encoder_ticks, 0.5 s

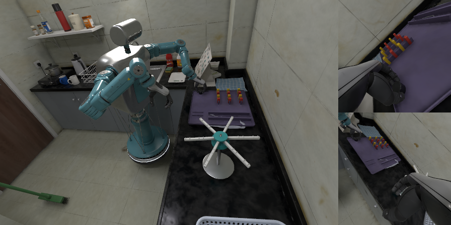R joints 101 61 -59 102 93 -98 13, 489 -309 312, -24 -9 -97, 84 47 -26, 52, tips 15 14 124, 21 80 125, 4 80 125. L joints 92 60 -110 117 31 -64 94, 513 287 28, 1 -1 -100, -97 -26 0, 27, tips 15 -24 124, 24 -65 126, 6 -66 125. Torso joints 224. Base. Camera 869 -828 766, -42 66 -62, 89 44 -14
3196,2747,1373,3206,3111,938,2193,52,15,14,124,21,80,125,4,80,125,3100,2731,794,3382,2401,1325,3122,27,15,-24,124,24,-65,126,6,-66,125,224,0,0,2048

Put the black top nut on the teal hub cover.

3196,2747,1373,3206,3111,938,2193,52,15,14,124,21,80,125,4,80,125,3100,2731,794,3382,2401,1325,3122,11,15,-29,124,23,-60,125,6,-64,125,224,0,0,2048
